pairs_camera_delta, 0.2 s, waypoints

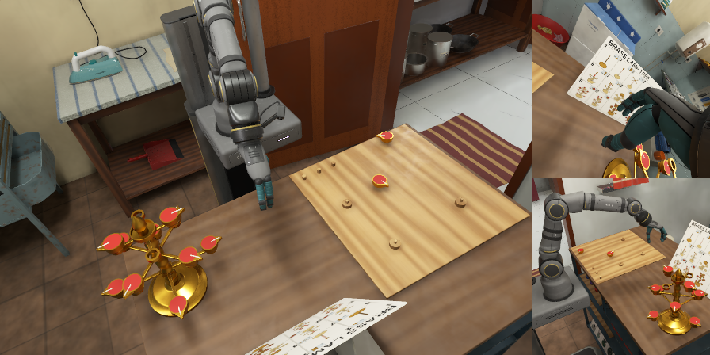R -3 32 735, 11 70 71, 16 69 -70, 49, tips 12 8 105, 17 70 105, 3 70 106. Base. Camera 830, -12 -69 -71

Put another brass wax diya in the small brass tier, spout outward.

position x=+71 y=+5 z=+31 rotation rx=+0.0 ry=-0.2 rz=-0.2 grip=+1 thumb thumb_x=+0 thumb_y=+0 thumb_z=+0 index index_x=+0 index_y=+0 index_z=+0 middle middle_x=+0 middle_y=+0 middle_z=+0 | base forward=+0 left=+0 turn_left=+0.0
